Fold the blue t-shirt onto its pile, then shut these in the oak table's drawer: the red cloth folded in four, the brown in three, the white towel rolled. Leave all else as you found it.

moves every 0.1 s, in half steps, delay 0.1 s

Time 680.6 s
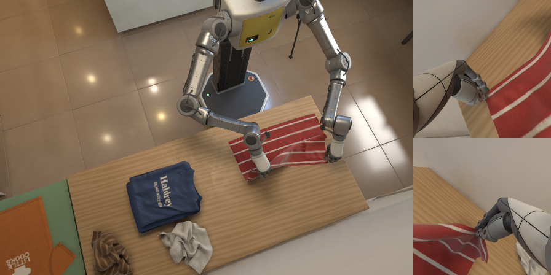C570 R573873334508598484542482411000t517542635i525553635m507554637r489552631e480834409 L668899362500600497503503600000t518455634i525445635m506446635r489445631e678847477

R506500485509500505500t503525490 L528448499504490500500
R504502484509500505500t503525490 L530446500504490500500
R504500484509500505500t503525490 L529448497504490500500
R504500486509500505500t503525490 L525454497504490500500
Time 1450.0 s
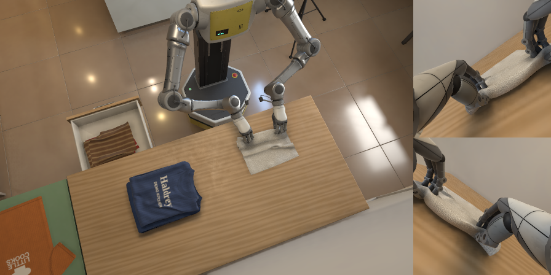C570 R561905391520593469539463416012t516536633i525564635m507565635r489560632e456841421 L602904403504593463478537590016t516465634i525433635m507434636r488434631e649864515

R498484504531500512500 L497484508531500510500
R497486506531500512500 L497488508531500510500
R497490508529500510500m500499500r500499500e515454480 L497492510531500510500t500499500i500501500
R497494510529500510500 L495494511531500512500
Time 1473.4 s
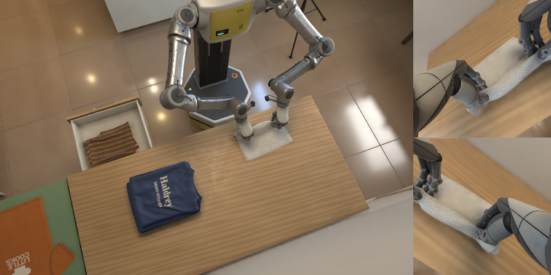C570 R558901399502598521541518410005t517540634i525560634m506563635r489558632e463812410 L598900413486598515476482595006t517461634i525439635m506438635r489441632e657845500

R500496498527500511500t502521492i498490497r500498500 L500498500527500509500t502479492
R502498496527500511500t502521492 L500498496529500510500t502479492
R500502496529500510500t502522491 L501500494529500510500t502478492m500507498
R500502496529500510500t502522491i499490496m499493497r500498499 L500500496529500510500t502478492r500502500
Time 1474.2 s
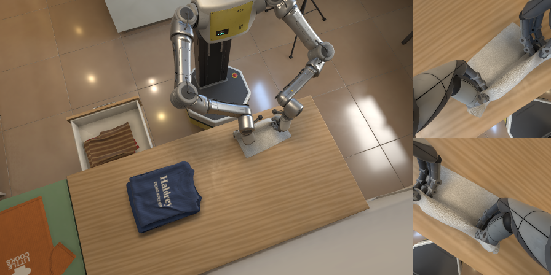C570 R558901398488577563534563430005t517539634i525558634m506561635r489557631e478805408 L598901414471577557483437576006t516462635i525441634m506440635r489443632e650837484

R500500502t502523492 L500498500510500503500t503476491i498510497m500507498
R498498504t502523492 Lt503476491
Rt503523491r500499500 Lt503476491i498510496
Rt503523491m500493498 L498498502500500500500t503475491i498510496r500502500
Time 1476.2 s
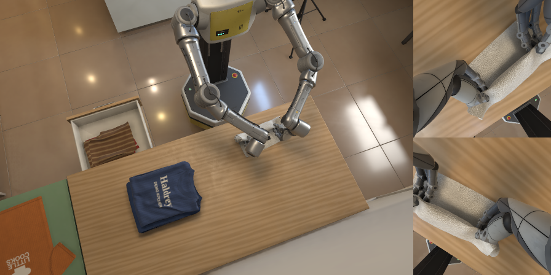C570 R562904388481556581527582449004t516538635i525558635m507560635r488555632e502817414 L601904406465556575490418557005t516463635i524442635m506440635r489445631e635835470

R501504494t503525490 L500506496502500500500t503474490
R500504500t503525490 L500504496t503474490i499511496
R498504500t503525490 L500504498t503474490
R498502498496498498500t503523491i498491496m499494497r500500499 L500502498496500498500t503476491i499510496m499507498r500501499
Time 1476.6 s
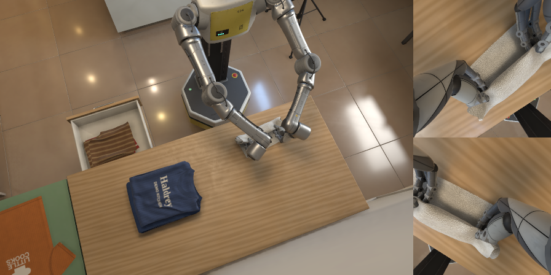C570 R563906385481555582526583451004t516538635i525558635m507560635r488555632e510821418 L601906405464554576490417555005t516463635i524442635m507441635r489445632e631835467

R498496500489500495500t501514495i499498499m499498499r500504500 L500498498490500497500t502485495i499503498m499501499r500496500
R495494505485500494500t500501498i500506500m500504500r500508499 L500496502485500494500t500498498i500495500m500495500r500489500
R493494507485500494500t499496499i500508500m500506500r500508499e456472477 L498496504483500494500t500503499i500492501m500493500r500490499
R498494504485500494500i500508501m500505500r500509500e469474486 L500496502484500496500i500493500m500494500r500491499
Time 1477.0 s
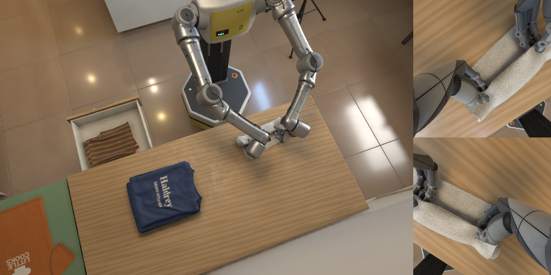C570 R563906385482562577529578444008t516538634i525562635m507563635r488560631e504819415 L602906404466562571487422562009t516463635i525438635m506437636r489438632e634835469

R500494502485500494500t499496500i500506501m500504500 L500496502484500496500t500503500i500495500m500496500r500496500
R498496502483502494500t500497500i500503500m500503500 L500496502483500494500i500498500e524498517
R498494502477502491500t499495500i500504500m500506500r500505500 L500496502477500491500t499504500i500497500m500495499r500497500
R496494502473500491500m500506500 L498494502473500491500t499504500i500497500m500493499r500496500
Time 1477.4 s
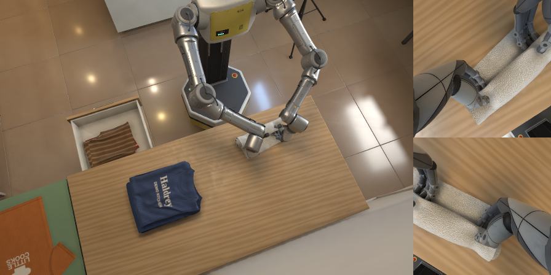C570 R563906384486572568532568434019t516533634i525568635m507568635r488568631e496813411 L602906403470572562484432571018t516466634i525432636m506432636r489432632e640835474

R496494503471500489500m500503500 L498494504473500491500m500496500
R498494504471500489500t500499500m500499500 L500496504473500491500m500500501
R500496504473500489500 L498496502471500490500
R500496504475500491500t500497500i500503500m500502500r500504500 L498498504473500493500t500503500i500497500m500499500r500497500
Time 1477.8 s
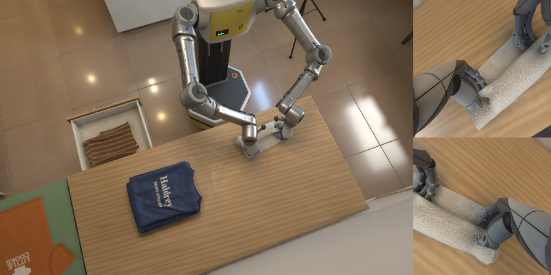C570 R563906383492587548537547420025t515530634i525571636m507572635r488572631e485804408 L602906403477587543479453586025t515470634i525429636m506428636r489428632e649838483

R498496504477500491500t499494500i500507500m500507500r500507500 L500496504477500493500t499506500i500494500m500494500r500493500
R498496504477500491500t499494500e482500498 L498498504479500493500t499507500i500493500
R497498506479500491500 L498498504479500493500t499506500
R497498506479500491500 L498498504479500493500t499504500i500498500m500498500
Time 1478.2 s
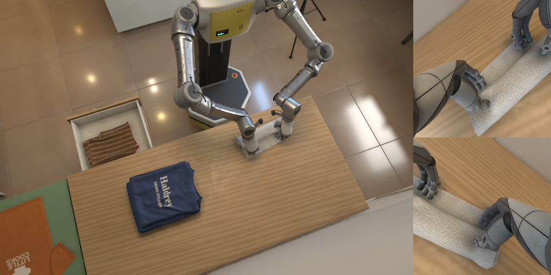C570 R564905383497594534540532414037t514525634i525578636m507578635r488578631e481803408 L602905402481594529478467592036t514475634i525423636m506423636r489422632e652840488

R497498506479500491500 L498496504479500493500
R498498504485500492500t500499500 L497498506483500494500
R498500502492500497500
R498502502
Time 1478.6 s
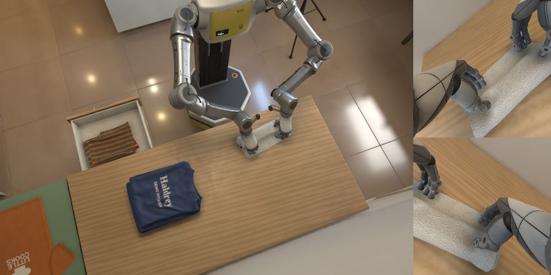C570 R564905383502598521541518411038t514524634i525578636m507578635r488579631e475807408 L602905402486598515477482595039t514477634i525422636m506422636r489422632e654843493

hold
Rt500499501 Lt500501499
L500498502
R498492502498500498500 L500492502498500500500
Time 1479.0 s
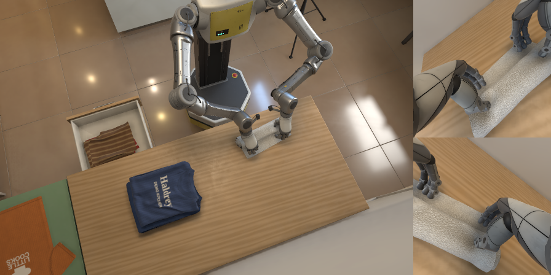C570 R564906383502598521541518411039t514523634i525578636m507578635r488579631e475807408 L602905402486598515477481595040t514478634i525422636m506422636r489422632e653844493

R498482502496500498500t500499500 L500482504496500498500
R498474504494500497500 L498476504494500497500t500500501
R500470504494500497500 L498472504492500497500t500499501e506488501
R498472504494500499500 L497472506494500497500
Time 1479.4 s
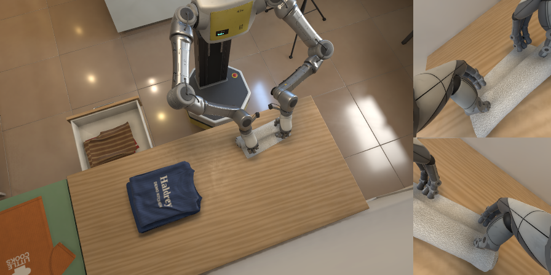C570 R564902383504598518541515410040t514523635i525578636m507578635r488579631e473806408 L602902402487598512476485596040t514478634i525422636m506422636r489422632e654843494

R500472504494500499500t500501500 L497470506494500499500
R497478508492500497500t500498500i500503500m500502500r500503500e494492499 L497476510492500497500t500503500i500497500m500497500r500496500
R494486517488500497500t499495500i500506500m500506500r500506500 L494484517489500495500t499506500i500493500m500493500r500493500
R489490525486500496500t499493500i500507500m500507500r500508500 L491490525486500496500t499507500i500493500m500493500r500493500
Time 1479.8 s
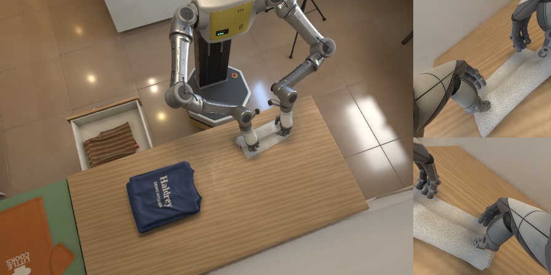C570 R564896384505599512541509409041t514522634i525580636m507579635r488580631e471803408 L602896404489599506476491597042t514479634i525420636m506420636r489420632e656841496

R489492529487500494500 L491492527486500496500i500495500r500495500
R490494529485500494500 L489494527485500494500
R491494527485500494500m500501500 L489494527485500494500
R491494527485500494500 L491494527487500494500
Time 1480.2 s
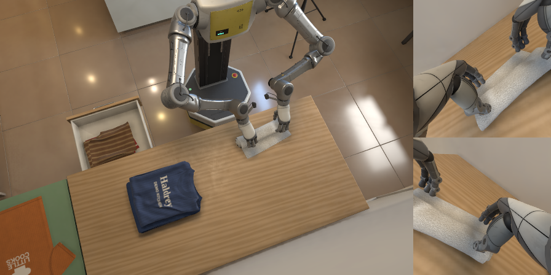C570 R562895389509600500541497409053t513516634i525586636m507586635r488587631e466807409 L600895409493600495476504597054t513484634i525414636m507414636r489413632e658845501

R491494527487500494500e490514503 L491494527487500494500
R491498523485500494500t500498500i500502500m500502500r500501500 L491498523483500494500t500502500i500498500m500498500r500498500e501518522
R494508515483500494500t499495500i500505500m500505500r500505500 L494508513481500494500t499505500i500495500m500494500r500495500
R497518510481500494500t499492500i500509500m500508500r500508500 L495516507481500494500t499508500i500491500m500491500r500492500
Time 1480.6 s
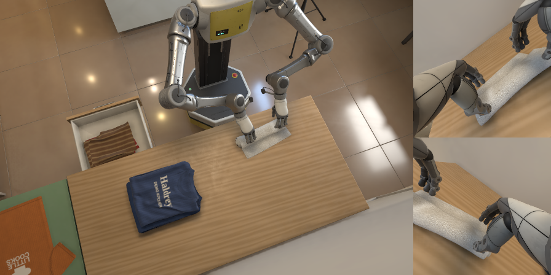C570 R560894393514598488540484410056t513515634i525587636m507587635r488587631e463811409 L598894413498598482476517596056t513485634i525413636m507413636r489412632e658849507

R499520506479498493500t499491500i500509500m500509500r500509500 L497518506481500494500t499509500i500491500m500491500r500491500
R497520506479500491500 L497520508479500493500
R497520506479500491500 L497522508479500493500
R497520508479500493500e505538511 L497520508479500493500
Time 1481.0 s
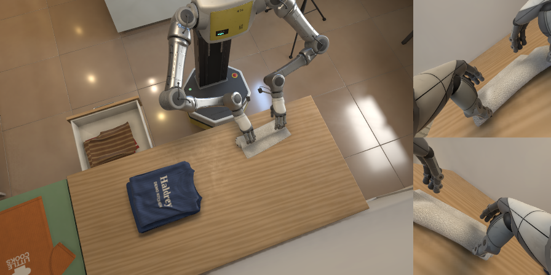C570 R560898394519594473539468414074t511506634i525596636m507596635r488597631e462821412 L598898414502595468477532592074t511494634i525404636m507403636r488403632e656856514

R497520508479500493500 L497520506479500491500
R497520506479500491500 L497520506479500493500
R497522506479500491500 L497520506479500493500
R497518506483500494500i500498500m500497500r500497500 L498518504483500494500t500499500i500502500m500503500r500503500
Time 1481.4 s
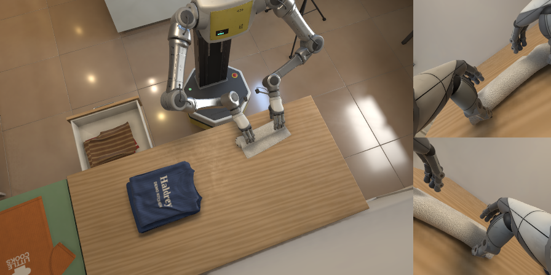C570 R560902394524588458537452420075t511505634i525596636m507597635r488597631e462829414 L598902414507588453479547586075t511495634i525403636m507403636r488402632e652863520

R498510502490500497500t501504500i500494500m500493500r500493500 L498512502488500497500t501496500i500506500m500507500r500506500
R500506498496500498500t501507500i500491500m500490500r500490500 L500506498t501492500i500509500m500510500r500509500e498500498
R502504498496500498500t501509500i500496500m500495500r500495500 L502504498498502500500t502490500i500504500m500505500r500505500
R500502498t501508500i500496500m500495500r500495500 L502504498498500498500t500497500i500504500m500505500r500505500
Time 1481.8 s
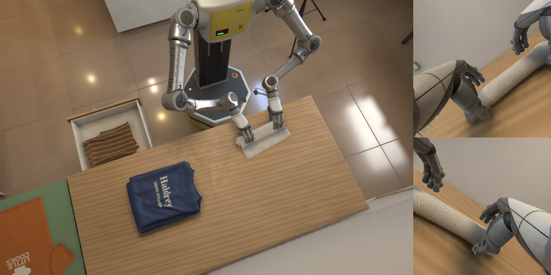C570 R560905394526584453536446424063t512510634i525590636m507589635r488589631e463835416 L598904413509584447481554582063t512490634i525410636m507411636r488410632e650866523

R500502498498500500500t500499500m500499500r500496500 L500502498496500498500t500498500i500504500r500504500
R498502498498500500500t500505499i499493499m500496499r500493500 L498502498i500501500m500501500r500505500
R498504498496500500500t500500499i500498500m500499500r500499500 L500504498498500500500t500492499i500504499m500502499r500505500
R500502498t501505500i500497500m500496500r500498500e508500499 L500502498496500500500t500499500i500502500m500503500r500502500
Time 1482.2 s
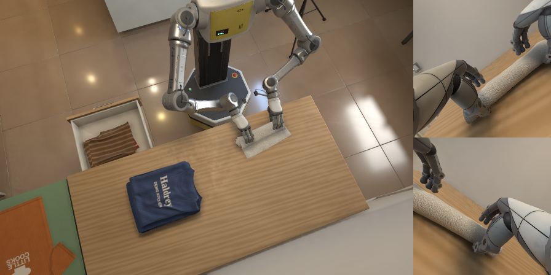C570 R560906393527583450536444425053t513516634i525584635m507585635r488583631e464836417 L598906413510583445482556581055t513485634i525413635m507414636r489415632e650866523

R500502500496500498500t501506500i500495500m500494500r500496500e508502499 L500502500496500500500t501497500i500506500m500507500r500504500
R500502500494500497500t501509500i500491500m500490500 L500502502494500499500t501496500i500508500m500509500r500506500
R500502500494500497500t502510500i500495500m500495500r500495500 L500502502494500497500t501492500i500510500m500505500
R500502502494500497500t501504500i500495500m500495500r500495500 L500504500494500497500t502490500i500505500m500505500r500506500
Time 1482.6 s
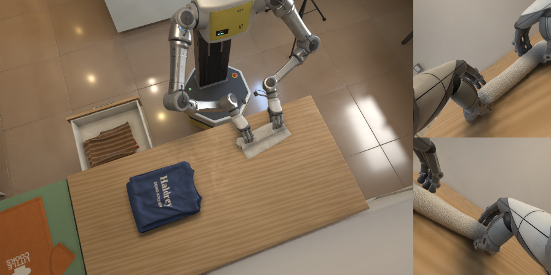C570 R560906393528581448535441427040t514522634i525578635m507578635r488580631e464836417 L598906412511581442482559579043t513481634i525421635m506422635r489420632e649867524

R498504502494500499500t500503500i500496500m500497500r500495500 L500502500494500497500t501496500i500504500m500504500r500504500
R500502502494500499500i500498500m500499500r500496500 L498502500494500497500t501496500
R500502500494500497500t501510498i500495499m500497499r500495500 L498502500494500499500t500497499i500503499m500501499r500504500
Rt502519495i499490497m500495498r500495500 L498502500494500499500t501488498i499507499m500503499r500506500
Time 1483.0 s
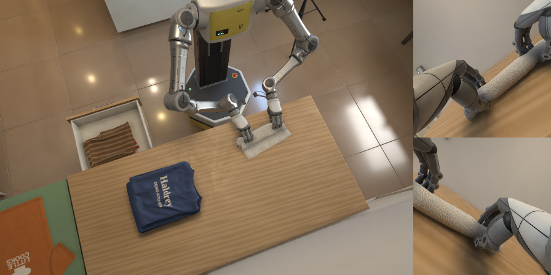C570 R561907393529578445534438430034t514525634i525575636m507575635r488574632e465838418 L599907412513578439483562576032t514474634i525426635m506426635r489425632e648869525

R498500500498500500500t502521495i499489497m500494498 Lt501481495i499511497m500505498
R500498502498500500500t501515496r500497500 L500498502t501485496i499509498
R500498502t500509498i500494499m500496499r500497499 Lt500491498r500504499
Rt500505499i500495499m500496500r500496499 Lt499497499i500504499m500502500
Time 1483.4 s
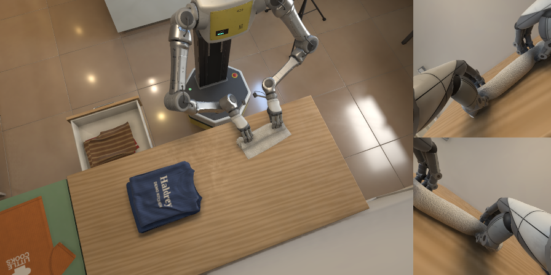C570 R561907392529577443534436431020t516535632i524571634m507573634r488572632e465839418 L599907412513577437483564575020t516466632i525430634m507428634r489430632e648869525

Rt499502500i500497500m500497500 Lt499499500i500502500
Rt499503500r500496500 Lt499498500r500503500
R498500502498500500500t500511497i499492498m500495498r500496500 L500500502498500498500t500491498i499506499m500503500
R498502502496500498500t501518494i499489497m500493498 L500502502496500498500t501482495i499511497m500506499
R500504502496500498500t501518494i499489497r500496499 L498504502496500500500t501481494i499511497m500506498r500503499
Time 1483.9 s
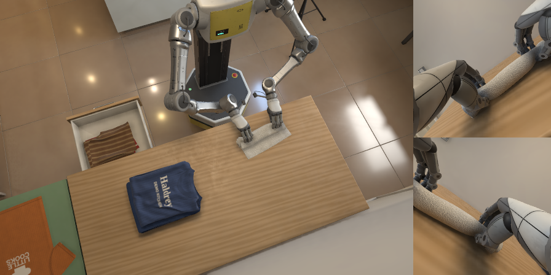C570 R560907392529576443533436431021t516533633i525570635m507571635r488569632e465840418 L599907412513576437484565575021t516468633i525431635m507429635r489432632e648869525

R500504502494500499500t501517494 L498504502496500500500t501482494i499511497m500506498r500504499
R498502502494500499500t501516495i499490497m500494498 L500502502494500497500t501483495m500506498
R498502502496500498500t501515495 L500502502t501484495
R500502500496500498500t501515495 L500500500496500500500t501484495i499511497
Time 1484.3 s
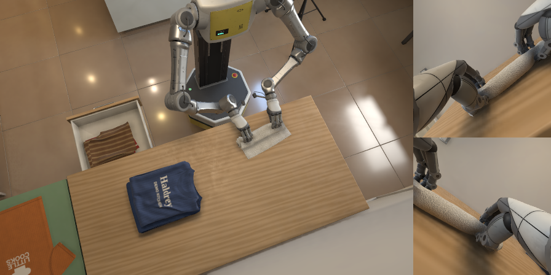C570 R560908392530574440533433433017t516536632i525569635m507570635r488569632e466841419 L599908412514574434484567572016t516464633i525432635m507431635r488432632e647870526

R500500500t501515495r501496499 L500500500t501484495m499507499r500505499
Rt501515495 Lt501483494m499507498
Rt501515495 Lt501483495i498512497
Rt501515495 Lt501483494i498512496r500505499
Rt501515495 L500498500t501482494r500505498
R498492502510500503500t501515495 L500492500512500503500t501482494i499512496m500507498
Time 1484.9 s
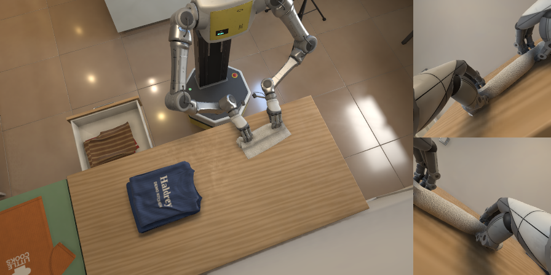C570 R560908392531573439532432434016t516537632i525569635m507570635r489569632e466842420 L599908412514573433484568571016t516464633i524433635m506432635r488433632e646871526

R498486502523500509500t501515495e492462483 L500486500523500507500t501482494r500505498e516480484
R500482504529500511500t501515495e490452479 L500482502529500510500t501482494e521472476
R497482506531500512500t501515495e488454480 L498482504531500512500t502481494e519472472
R497482506531500510500t501516495i499490497e490456483 L498482502531500510500t502481494
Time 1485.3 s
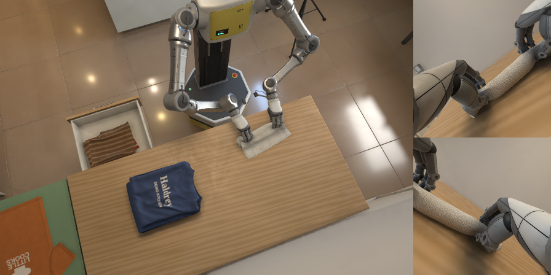C570 R560906393526584453536446424015t516537632i524568634m507569634r489568632e464834416 L599906412509584447481554582015t516465633i525434635m506433635r488435632e650865522

R498480504531500510500t501515495e492452483 L500482502531500510500t502481494m500506498
R500480504531498512500t501515495m499495499r500497499e496450483 L498482502531500510500t502480493i499512496
R497482506531498512500t501516495i499491498r500496499e498450484 L498482502531500510500t502480493
R497486506529500510500t501516495m500495499e502454486 L500486502529500510500t502480493m500506498
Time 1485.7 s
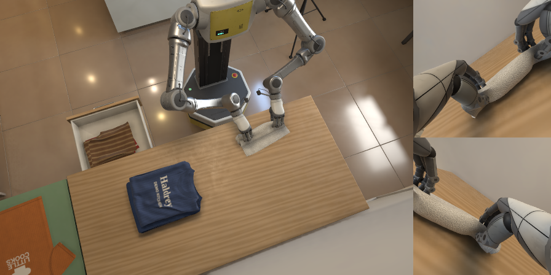C570 R560904394520594471539466415014t516537633i524567634m507568634r489567632e462826413 L598903413503594465478535591014t516465634i525435635m506434635r488436631e654860517

R498488504527500509500t501517495i499490498m500495499 L500490502527500509500t502480493
R498490504525500509500t501518494i499490497m500494498r500497500 L500490500527500509500t502480493m500506498
R497492506525500509500t501518494i499490497r500496500 L500490500527500507500t502479493m500506498
R497490506525500509500t502519493i499490496m500494498 L500492500527500507500t502479493
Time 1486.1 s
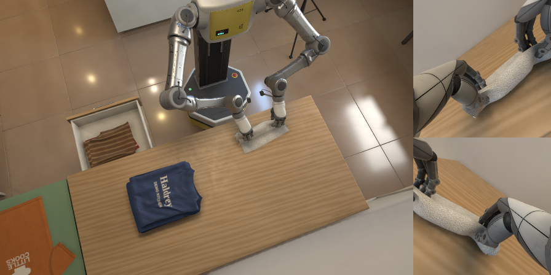C570 R559902396513599492541487410014t516536633i524565635m506566634r489565632e463817411 L598902414495599486476513596013t516465634i525436635m506434635r488436631e656853509

R498490504525500509500t502519494i499490497 L500492500525500509500t502479493
R498492504527500509500t502519494e521454490 L500492502525500509500t502479493m500506498
R497492506527500511500t502520493 L500492502527500509500t502479493
R499492506525500511500t502521493i499490497m500494499r500497499 L500492500527500509500t502479493i498511497
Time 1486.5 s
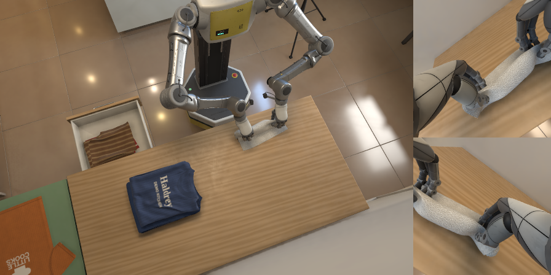C570 R558901398506599512541508409013t516535634i525564635m507565634r489563632e465808409 L598901414489599506476492597013t516465634i525437635m506435635r488436631e658847503

R500492504525500509500t502521493 L500494500525500507500t502479493
R498496500527500509500t502521493 L498496498527500507500t502479493m500506498
R498498498529500510500t502522492i498489496m499494498r500496499 L500498496529500510500t502479493i498511496m500507498
R500500496529500511500t502522492 L503498494529500510500t502478493
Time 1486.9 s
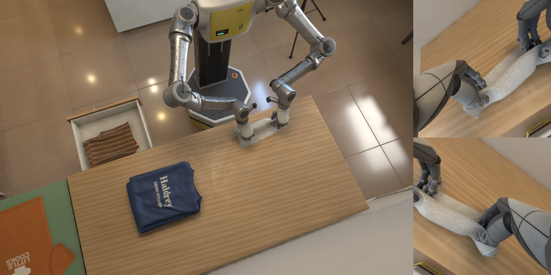C570 R558900399499595531540529413012t516535634i525563635m507564635r489563632e470800408 L598900415482595526477471593012t516464634i525438635m507435635r488436631e657841496

R500500496527500511500t502522492 L503500494527500509500t502478493
R500500496529500511500t502522492 L501500494529500510500t502478492i498511496m499507498e483476460
R500500498529500511500t502522492r500498500 L500500496529500510500t502478492i498512496
R498502498529500511500t502523492 L500500496529500510500t502478492
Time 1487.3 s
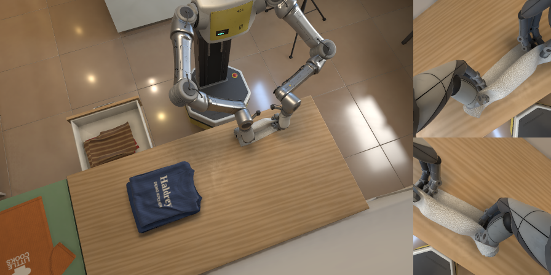C570 R558900399492585551537551422012t516535634i524563634m506563634r488561631e477796407 L598900414475585546481449584011t516464634i525438635m507436635r488437631e654837488

R498502500527500509500t502523492i499490497e538520503 L500502496527500509500t502478492m500507497
R500500502517500506500t502523492 L500500498517500506500t502477492m500507497
Rt502523492 L500496500t502477492
Rt502523492i498489496m500494498r500498499 Lt502477492
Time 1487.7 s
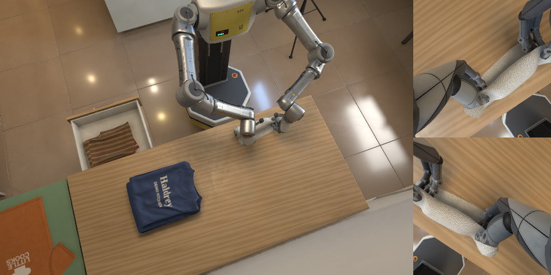C570 R558900399487574566533566433012t516535634i525563635m506563635r488561632e483798408 L598901414470573561485433573010t516464634i524439635m507437635r488437631e650835482

Rt502523492 Lt502477492m500507498
Rt502523492 Lt502477492
Rt502523492 Lt502477492
R500500496504500502500t502523492 L500500498502500500500t503477491m499508497
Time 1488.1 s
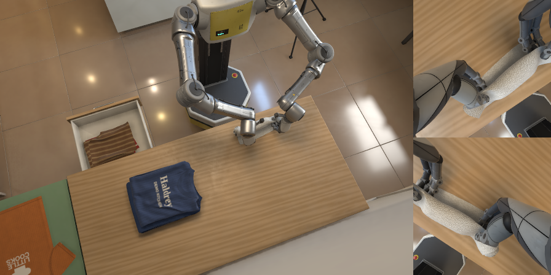C570 R558900399486574566533566433011t516535634i524563635m506563635r488560632e484798408 L598900414470573561485433573010t516464635i524439635m507437635r488437631e650835482

R501500490510500503500t502523492 L503500492508500503500t503476492i498512496
R504502486514500504500t502523492r500498500 L505500489514500504500t503476491
R504502484513500506500t502523492 L506502487514500504500t503476491
R506502485513500506500t502523492 L504502486514500504500t503476491
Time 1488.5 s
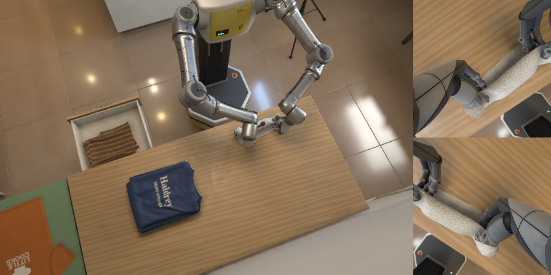C570 R559901397485569571531571437011t516535635i524563635m506563635r488560632e486802408 L599900412468569565486429569009t516464635i524439635m506437635r488437631e647834479

R504502484513500506500t502523492 L503500488514500504500t503476491
R504502486511500505500t502523492 L503500488512500503500t503476491
R503504488510500503500t503524492 L503504490510500503500t503476491
R501506490506500503500t502523491 L503506492506500503500t503476491
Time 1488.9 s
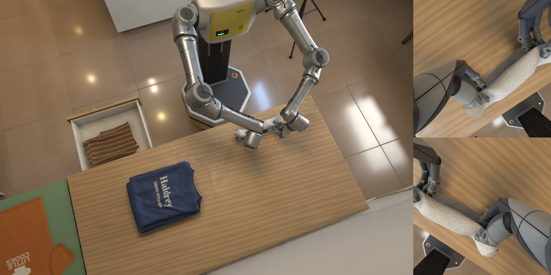C570 R560901393482561577528578445011t516535635i524562635m506563635r488560632e493808410 L600901409466561572488422561009t516464635i524440635m506438635r488438631e641833473

R501506490506500503500t503524491 L503506490506500501500t503476491
R503506490506500503500t503524491m500494498r500498499 L503506490506500501500t503476491
R501508490506500503500t503523491 L503508490506500501500t503476491
R501506494t502523492 L503508492t503476491
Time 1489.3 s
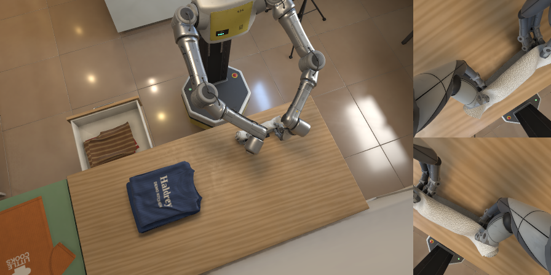C570 R561903391482557580527582449011t516535635i524562635m506563635r488560632e500813412 L600903407465556575490418557009t516464635i524440635m506438635r488438631e636833469

R502504496t503524492 L503504494t503476491
R500504496500500500500t503524492 L500502496500500500500t503476491
R500504498t503524492 L500504498t503476491
R498502500t503524491i499488496r501498500 L500504498t503476491
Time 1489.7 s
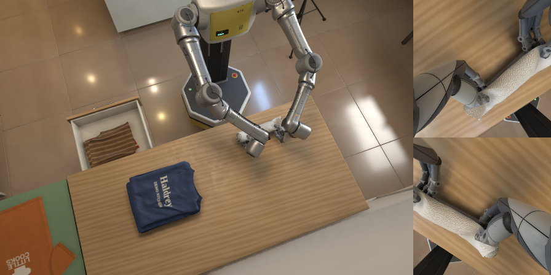C570 R562905389481555581526583450011t516535635i524562635m506563635r488560632e504816415 L601904405464555576490417555009t516464635i524440635m506438635r488438631e632833467

R498500502t503524491 Lt503476491
Rt503524491 Lt503476491
Rt503524491m500493498r500497499 Lt503476491
Rt503524491 Lt503476491
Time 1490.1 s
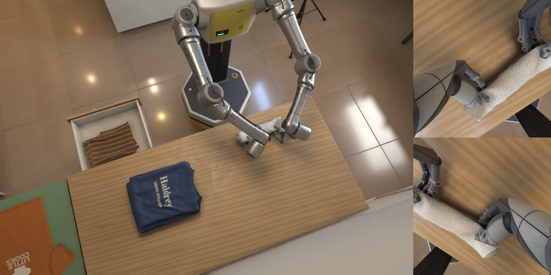C570 R562905388481555581526583450011t516535635i525562635m506563635r489560632e506817415 L601905404464555576490417555009t516464635i524440635m506438635r488438631e630833466

Rt503524491 Lt503476491
Rt503525491 Lt503476491
R495496505t503525491 Lt503476491
Rt503525491 Lt503476491
Rt503525491 Lt503476491
Rt503525491 Lt503476491
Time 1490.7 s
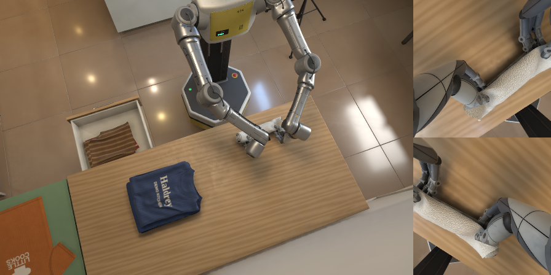C570 R562905388481555581526583450011t516535635i525562635m506562635r489559632e505817415 L601905404464555576490417555009t516464635i524440635m506438635r488438631e630834466

Rt503525491 Lt503476491
Rt503525491 Lt503476491
R498496502494500497500t502520493i499492497m500496498r500499499 L500496502494500497500t502481494i499508497m500505498r501500500
R498496502487500494500t501509497i499499499m500500499r500504499 L500496502486500496500t501492497i500500499m500500499r500497500
R496494502485500494500t500501499i500504500m500504500r500507499e475476487 L500496502485500494500t500500499i501494500m500496500r500496501
R498494502485500494500t500499499i500504500m500504500r500507499 L500496502485500494500t500501500i501494500m500496500r500496501
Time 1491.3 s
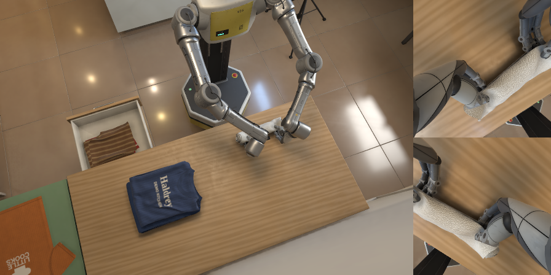C570 R562905388482559579528580446012t516535635i525563635m506563635r489561632e501815413 L602905404465559573489420559010t516464635i524439635m506437635r489437631e634834468

R500496502485500494500r500505500 L500498502485500494500t500501500i501496500m500497500r500497500
R500496502483500494500i500501500m500501499 L500498502482500496500i500498500r500499500
R498494500479500491500t500498499i500504500m500504499r500504500 L500494500481500494500t500503499i500495499m500496499r500496500
R498496502477500491500t499496500i500506500m500507500r500505500 L498494502477500491500t499505499i500494500m500495500r500495500
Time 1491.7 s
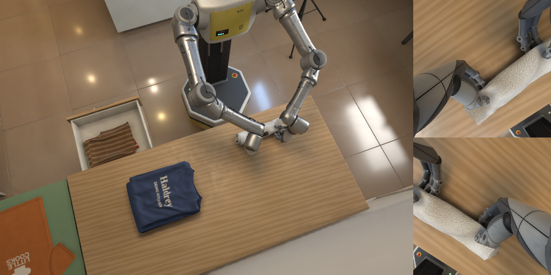C570 R562905387484569571531571437020t516532634i525568635m506568636r489568631e495808411 L602905403468569565485429569019t516467635i525432636m506432636r489432631e640834473

R498494502475500491500t499496500i500506500m500507500 L498496504475500491500t499505499i500496500e527502525
R498494502473500491500t499497500i500502500m500502500 L500496502473500493500t499504499
R498496502473500491500i500499500m500499500 L500496502473500493500
R500496502475500489500t500497500i500501500m500500501r500503500e486478496 L500496504475500491500t500503500i500498500m500498500r500497500
